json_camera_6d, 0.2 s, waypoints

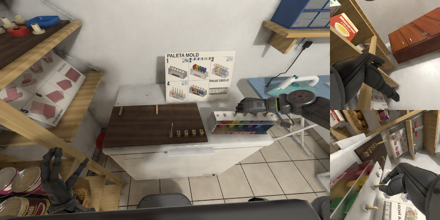R 353 7 575, -14 19 97, -98 -13 -12, 0, tips 14 33 104, 15 43 105, 6 38 54, -9 35 48, -18 35 44. L -280 143 364, 10 -80 59, 30 59 75, 81, tips 13 10 103, 18 -89 104, 3 -90 105, -11 -90 102, -24 -88 86. Base. Head -3 50. Camera 586, 0 -64 -77
{"right": {"position": [0.353, 0.007, 0.575], "rotation": [-0.102, 0.974, -0.203, -0.985, -0.128, -0.117], "gripper": 0.000, "thumb": [0.014, 0.033, 0.104], "index": [0.015, 0.043, 0.105], "middle": [0.006, 0.038, 0.054], "ring": [-0.009, 0.035, 0.048], "little": [-0.018, 0.035, 0.044]}, "left": {"position": [-0.280, 0.143, 0.364], "rotation": [0.949, -0.099, -0.299, 0.299, 0.589, 0.751], "gripper": 0.081, "thumb": [0.013, 0.010, 0.103], "index": [0.018, -0.089, 0.104], "middle": [0.003, -0.090, 0.105], "ring": [-0.011, -0.090, 0.102], "little": [-0.024, -0.088, 0.086]}, "base": [0.000, 0.000, 0.000], "head": [-0.050, 0.880]}

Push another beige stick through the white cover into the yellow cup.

{"right": {"position": [0.353, 0.013, 0.581], "rotation": [-0.102, 0.974, -0.202, -0.985, -0.127, -0.114], "gripper": 0.000, "thumb": [0.015, 0.039, 0.102], "index": [0.015, 0.038, 0.103], "middle": [0.006, 0.037, 0.054], "ring": [-0.008, 0.035, 0.048], "little": [-0.018, 0.035, 0.044]}, "left": {"position": [-0.280, 0.143, 0.364], "rotation": [0.949, -0.100, -0.300, 0.300, 0.589, 0.750], "gripper": 0.081, "thumb": [0.013, 0.010, 0.103], "index": [0.018, -0.089, 0.104], "middle": [0.003, -0.090, 0.105], "ring": [-0.011, -0.090, 0.102], "little": [-0.024, -0.088, 0.086]}, "base": [0.000, 0.000, 0.000], "head": [-0.047, 0.880]}
